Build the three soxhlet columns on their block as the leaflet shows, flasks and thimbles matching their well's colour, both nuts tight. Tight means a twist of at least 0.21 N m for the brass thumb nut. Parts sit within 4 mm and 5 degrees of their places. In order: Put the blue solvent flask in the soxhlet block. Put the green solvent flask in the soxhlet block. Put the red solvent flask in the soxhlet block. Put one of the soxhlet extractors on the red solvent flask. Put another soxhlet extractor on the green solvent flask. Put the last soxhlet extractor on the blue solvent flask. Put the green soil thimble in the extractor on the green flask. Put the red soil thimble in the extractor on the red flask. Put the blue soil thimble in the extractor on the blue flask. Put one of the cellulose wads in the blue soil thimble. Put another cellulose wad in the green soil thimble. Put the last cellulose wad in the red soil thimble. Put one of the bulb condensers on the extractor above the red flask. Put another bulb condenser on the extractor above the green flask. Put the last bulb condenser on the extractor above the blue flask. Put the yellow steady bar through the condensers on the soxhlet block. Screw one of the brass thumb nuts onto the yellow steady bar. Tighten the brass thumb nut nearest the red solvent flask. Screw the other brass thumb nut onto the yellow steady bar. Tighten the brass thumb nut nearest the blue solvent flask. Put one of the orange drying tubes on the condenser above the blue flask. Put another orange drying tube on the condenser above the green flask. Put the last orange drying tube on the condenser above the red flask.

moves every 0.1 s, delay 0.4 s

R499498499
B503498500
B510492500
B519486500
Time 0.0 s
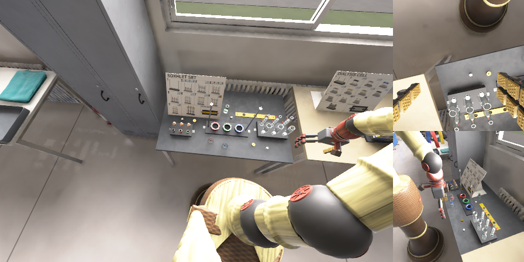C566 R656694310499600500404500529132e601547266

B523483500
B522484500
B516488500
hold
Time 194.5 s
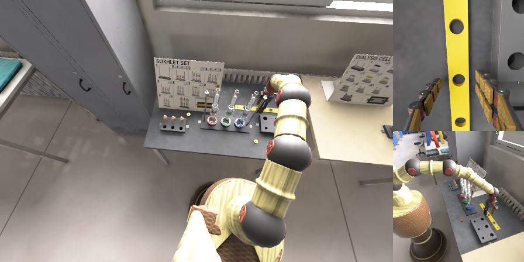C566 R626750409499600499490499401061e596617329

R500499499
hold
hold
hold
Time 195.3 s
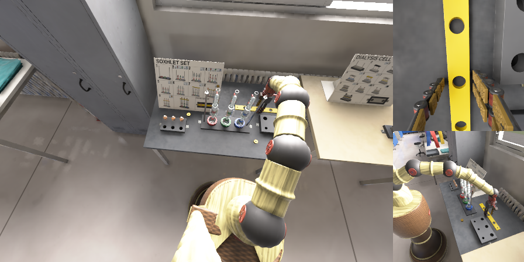C566 R626751409499600499490499401052e596619329

R500498499501500500491
hold
hold
R500498499500500500500
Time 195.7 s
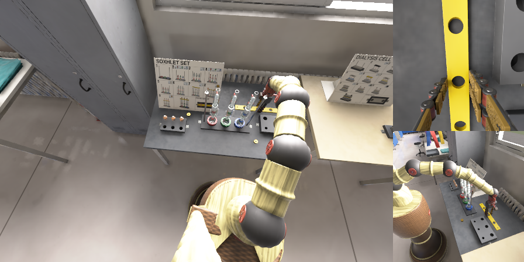C566 R626751409499600499490499401039e596619329

hold
hold
hold
hold
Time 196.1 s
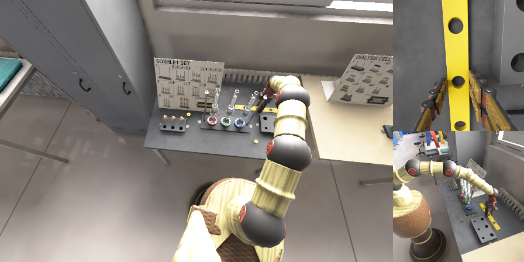C566 R626751409499600500490500401039e596618329

R500497498
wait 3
R498486499
R494473500
R486460501
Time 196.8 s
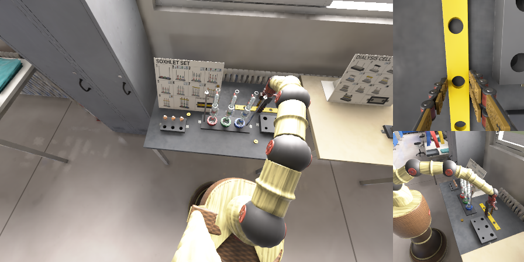C566 R626751409500600500490500401039e596618329

R478456500
R474453501
R472454501
R471455500
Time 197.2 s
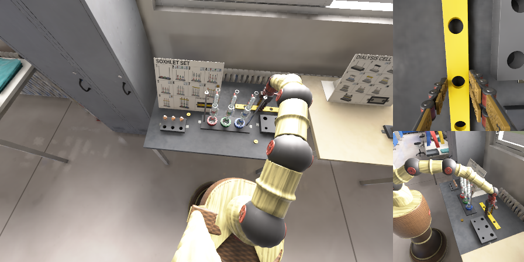C566 R625746409500600500490500401039e595614328

R472455499
R472454497
R472454496
R472454494
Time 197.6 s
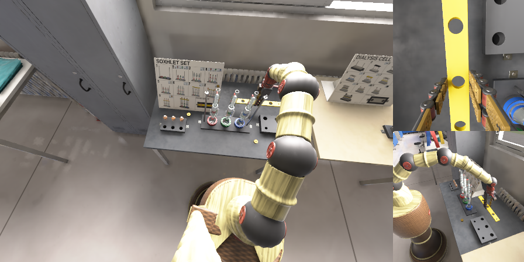C566 R615728410500600501490501401039e589598326

R472454493
R473454491
R474454490
R475455488
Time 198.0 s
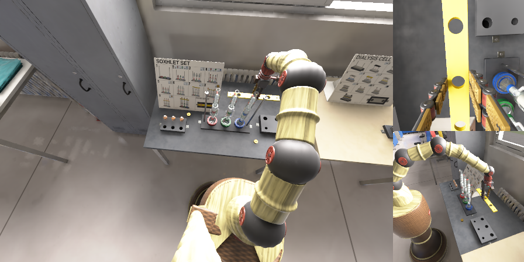C566 R603709409500600501490501401039e581584321

R475454487
R475454485
R476454484
R478455482
